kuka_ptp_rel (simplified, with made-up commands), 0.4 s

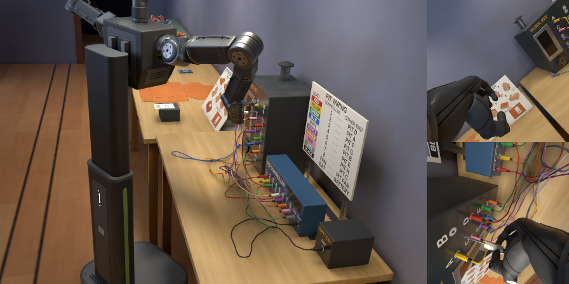R joints -16 108 -43 137 -55 -25 -52, 364 -294 293, 86 50 -5, -4 -2 -100, 2, tips 14 28 90, 16 47 91, 5 38 53, -9 36 47, -19 35 43. L joints 25 107 -53 135 22 -7 63, 401 298 353, 29 -17 -94, -82 47 -34, 13, tips 14 -22 90, 14 -58 92, 5 -37 62, -8 -34 55, -18 -33 50. Torso joints 931. Base. Camera -1005 -1519 994, 64 65 -42, 73 -68 5

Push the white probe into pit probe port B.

R: PTP_REL {A1 -0.40, A2 -0.21, A3 0.56, A4 -0.06, A5 0.92, A6 -0.12, A7 -0.91}
R: GRIP(0.0)
L: PTP_REL {A1 -0.16, A2 -0.04, A3 0.16, A4 -0.03, A5 0.06, A6 -0.02, A7 -0.04}
L: GRIP(13.4)
